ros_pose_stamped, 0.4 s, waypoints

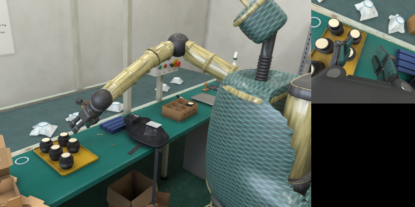R 681 385 888, 66 12 -74, 18 -98 0, 62. Base. Camera -347 876 1462, 67 -63 -38, -67 -74 4
pose: {position: {x: 0.6813, y: 0.3848, z: 0.8884}, orientation: {x: -0.928, y: -0.087, z: -0.360, w: 0.031}}
gripper: {position: 0.0624}
base: {forward: 0.0000, left: 0.0000, turn_left: 0.000}

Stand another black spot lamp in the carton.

pose: {position: {x: 0.6832, y: 0.4274, z: 0.8799}, orientation: {x: -0.928, y: -0.070, z: -0.365, w: 0.026}}
base: {forward: -0.0002, left: 0.0001, turn_left: 0.001}
